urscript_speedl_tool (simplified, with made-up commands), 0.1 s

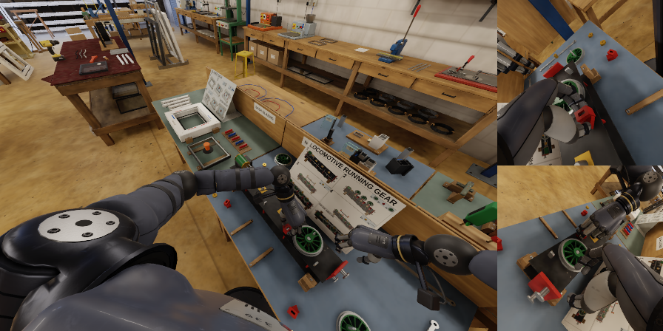R 314 563 140, 1 100 0, -81 1 58, 42, tips 14 18 125, 24 75 125, 6 75 125, -10 40 66, -22 39 60. L 149 629 249, 0 100 0, -55 0 83, 23, tips 15 -28 124, 24 -66 125, 6 -65 125, -10 -43 56, -22 -42 51. Base. Camera 771, 0 74 67, 100 0 0

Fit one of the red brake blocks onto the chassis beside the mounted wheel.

right: speedl(in_tool([0.093, -0.072, 0.060, -0.02, 0.02, -1.20]), a=5)
right: rq_move(143)
right: set_thumb([0.000, 0.000, 0.000])
right: set_index([0.000, 0.000, 0.000])
right: set_middle([0.000, 0.000, 0.000])
right: set_ring([0.000, 0.000, 0.000])
right: set_little([0.000, 0.000, 0.000])
left: speedl(in_tool([-0.001, -0.001, 0.013, 0.00, 0.00, 0.00]), a=5)
left: rq_move(235)
left: set_thumb([-0.008, 0.067, 0.029])
left: set_index([0.003, -0.017, 0.008])
left: set_middle([0.004, -0.023, 0.007])
left: set_ring([0.000, 0.000, 0.000])
left: set_little([0.000, 0.000, 0.000])
set_base([0.000, 0.000, 0.00])
